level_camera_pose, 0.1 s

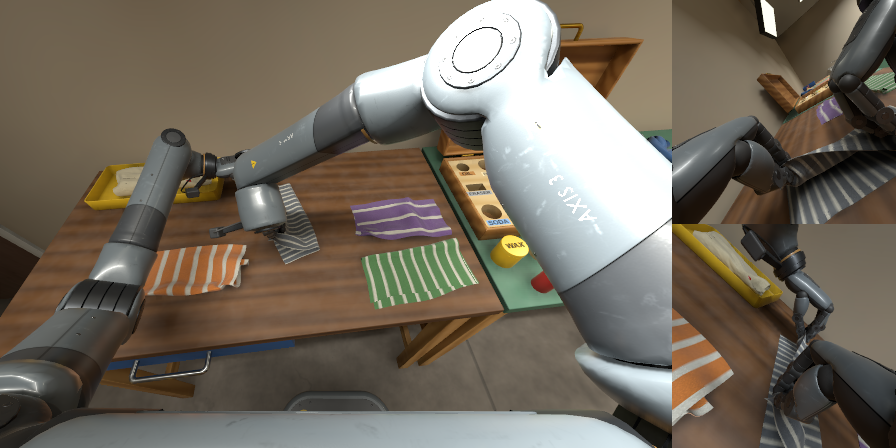R -163 518 382, 1 100 0, -23 0 97, 0, tips 16 38 123, 24 50 124, 6 50 123, -13 48 121. L -195 503 527, 48 87 9, -80 48 -37, 0, tips 14 -38 124, 24 -49 125, 6 -49 125, -13 -47 121. Base. Head 0 52. Camera 1415, 0 79 62, 100 0 0
R459630346501600500477500597000t500500500i500500500m500500500r500500500 L451626382548587509420548463000t500500500i500500500m500500500r500500500 B500500500 E500500

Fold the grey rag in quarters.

R461628346501600500477500597000t505526488i499483492m500494497 L452625382547588509420547463000t506469486i498518492m500510494r500499500 E501500
